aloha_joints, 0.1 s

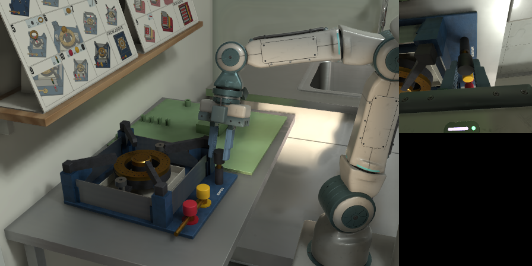R joints -25 -15 -12 113 16 76 -76, 355 122 94, 2 34 -94, -100 8 0, 26. Torso joints 143. Base. Camera 57 1060 623, 31 -85 -43, -94 -34 -1
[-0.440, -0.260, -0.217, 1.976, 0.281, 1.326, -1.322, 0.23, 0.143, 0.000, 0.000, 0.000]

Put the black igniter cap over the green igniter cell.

[-0.439, -0.259, -0.218, 2.004, 0.283, 1.298, -1.332, 0.00, 0.143, 0.000, 0.000, 0.000]
